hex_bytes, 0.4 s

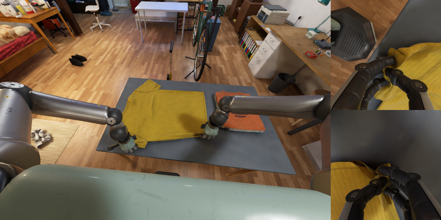R 264 704 291, -1 100 0, -9 0 -100, 0, tips 0 -6 144, 23 -3 143, 0 12 147, -23 -2 145. L -207 701 211, 0 100 1, -41 -1 91, 0, tips 0 7 143, 23 8 143, 0 -11 148, -23 3 144. Base. Head 5 55. Camera 734, 0 82 57, 100 0 0

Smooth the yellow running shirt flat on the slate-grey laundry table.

8007F7805800800800FFF8008008008008008008008008008008008007FC807803800800800FFF8008008008008008008008008008008008008047FF800800800
